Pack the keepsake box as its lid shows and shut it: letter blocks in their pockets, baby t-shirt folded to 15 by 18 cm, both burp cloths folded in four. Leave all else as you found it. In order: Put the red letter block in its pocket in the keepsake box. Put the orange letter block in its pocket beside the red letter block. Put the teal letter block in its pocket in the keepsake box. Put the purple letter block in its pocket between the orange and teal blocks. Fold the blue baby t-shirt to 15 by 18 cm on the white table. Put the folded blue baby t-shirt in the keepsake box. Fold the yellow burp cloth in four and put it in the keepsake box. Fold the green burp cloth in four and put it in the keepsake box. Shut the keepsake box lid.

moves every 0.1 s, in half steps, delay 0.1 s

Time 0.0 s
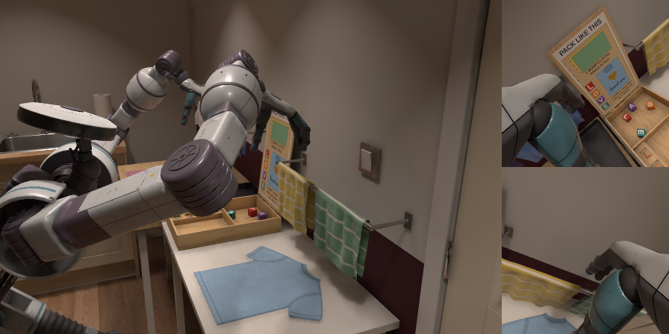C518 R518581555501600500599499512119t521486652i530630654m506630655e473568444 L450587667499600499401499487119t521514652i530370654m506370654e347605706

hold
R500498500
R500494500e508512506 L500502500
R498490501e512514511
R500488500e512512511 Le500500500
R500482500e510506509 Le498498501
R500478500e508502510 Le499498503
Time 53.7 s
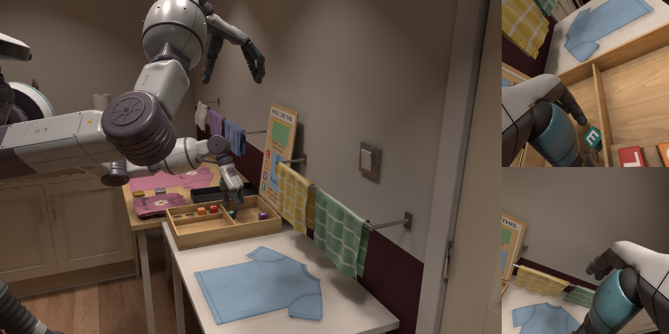C518 R485531551501600500599499512119t521486652i530630654m506630655e443546456 L477671646496599510439490579025t521473653i522411655m509446593e358637667

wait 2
L500504500
L500508500
L500510500
L500510500
L500512500
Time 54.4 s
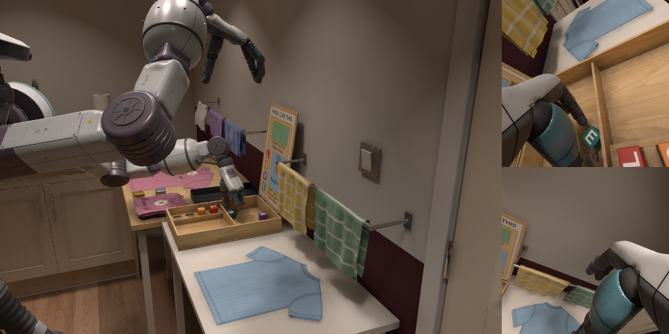C518 R485531551501600500599499512119t521486652i530630654m506630655e443546456 L477673646496599510439490579025t521473653i522411655m509446593e357637667

L500512500
L500512500
L498510501
L498508501
L500506500
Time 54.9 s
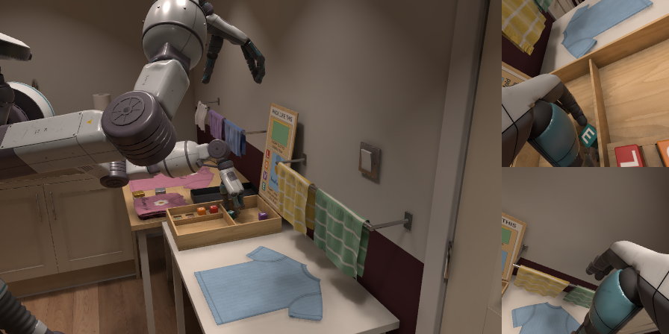C518 R485531551501600500599499512119t521486652i530630654m506630655e443546456 L477676646496599510439490579025t521473653i522411655m509446593e357638666

L500506500
L500504500
hold
hold
Lt501496500i501505500
Lt500494500i501506500
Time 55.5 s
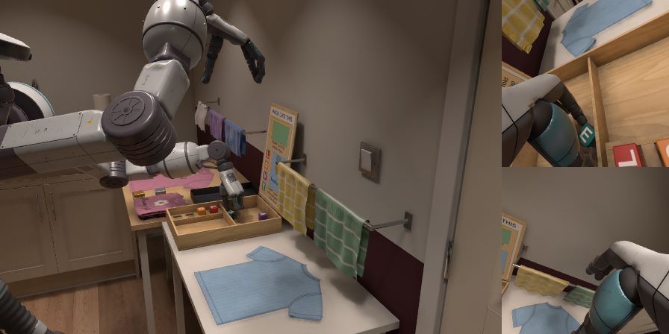C518 R485531551501600500599499512119t521486652i530630654m506630655e443546456 L477677646496599510439490579025t521473653i522411655m509446593e357638666

Li501506500
Lt500496500i501506500
Lt500497500i500506500
Lt500501500i500502499
Lt500497499i500504498m500500499
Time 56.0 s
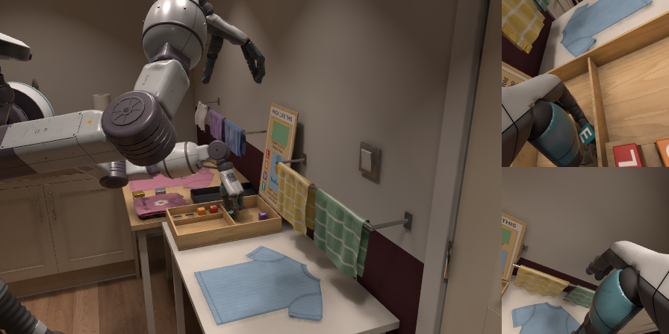C518 R485531551501600500599499512119t521486652i530630654m506630655e443546456 L477677646496599510439490579016t521468653i523418655m509446593e357638666

Lt501493498i501507498m500501496
Lt501490498i501508498
Lm500500496
Lm500500496
Lm500500496
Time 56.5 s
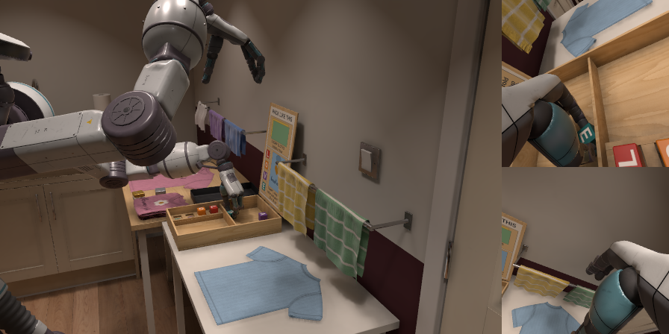C518 R485531551501600500599499512119t521486652i530630654m506630655e443546456 L477677646496599510439490579013t521467653i523420654m509446589e357638666

Lm500500496
Lm500500496
hold
Lm500500496
hold
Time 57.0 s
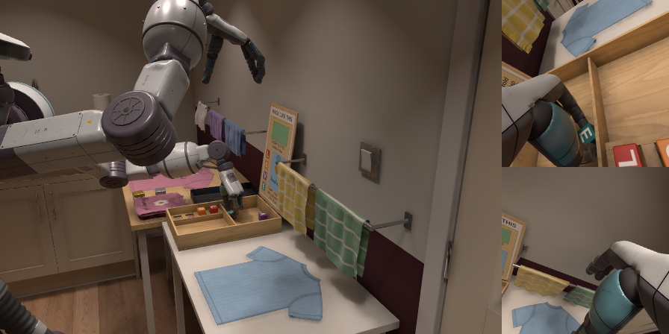C518 R485531551501600500599499512119t521486652i530630654m506630655e443546456 L477677646496599510439490579013t521467653i523420654m509446583e357638666

L504498501500496500500
L511494500500492500500m500498498
L519490500499484498500
L525488500499478498500
L525490500500474500500
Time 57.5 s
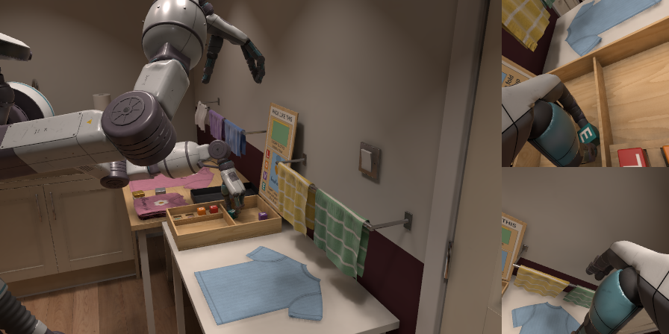C518 R485531551501600500599499512119t521486652i530630654m506630655e443546456 L479675646496599510434490575014t521467653i523420654m509444579e358638666

L519492500500472500500
L513496500500470500500
L508498499502466499500
L506500500502466499500
L504500501499466498500
